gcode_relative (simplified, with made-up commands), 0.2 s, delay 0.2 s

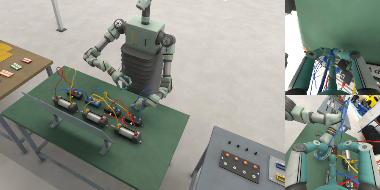R 463 97 235, 12 92 -38, 99 -13 -1, 27, tips 0 -22 133, 19 11 133, -18 11 132. L 466 139 44, -9 -70 -71, 16 69 -70, 9, tips 0 11 144, 11 -6 145, -13 -8 146. Base. Camera 1389 613 1234, -64 -28 -71, -45 89 6

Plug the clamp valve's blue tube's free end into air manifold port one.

T1 G91 G1 X0.8 Y-44.3 Z30.6 A-4.7 B1.1 C-4.8 S26.9
T2 G91 G1 X0.6 Y-5.4 Z9.0 A5.5 B3.0 C10.3 S21.8
T2 M100 (thumb) 0.0 0.8 1.1
T2 M100 (index) -0.1 -0.9 0.1
